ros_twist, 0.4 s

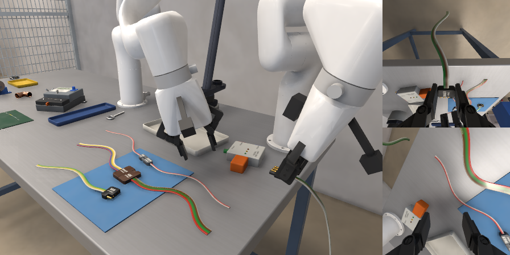R 360 204 84, -17 27 -95, 60 -73 -32, 58. L 362 414 105, -2 -31 -95, 100 -9 0, 32. Camera 809 504 356, -75 -53 -39, -58 82 0

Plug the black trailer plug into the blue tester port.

right_twist: {linear: {x: -0.123, y: 0.096, z: 0.002}, angular: {x: -0.56, y: 0.12, z: -0.70}}
right_gripper: {position: 0.058}
left_twist: {linear: {x: 0.000, y: 0.000, z: 0.000}, angular: {x: 0.00, y: 0.00, z: 0.00}}
left_gripper: {position: 0.001}
